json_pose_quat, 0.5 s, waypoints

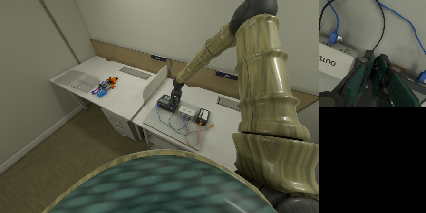R 725 -224 174, -8 3 -100, 48 88 -1, 10. Camera 126 -11 897, 63 -8 -77, -13 -99 0
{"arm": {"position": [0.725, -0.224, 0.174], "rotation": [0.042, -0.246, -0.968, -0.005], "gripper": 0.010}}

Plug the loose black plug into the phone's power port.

{"arm": {"position": [0.717, -0.120, 0.145], "rotation": [0.044, -0.286, -0.957, -0.009], "gripper": 0.000}}
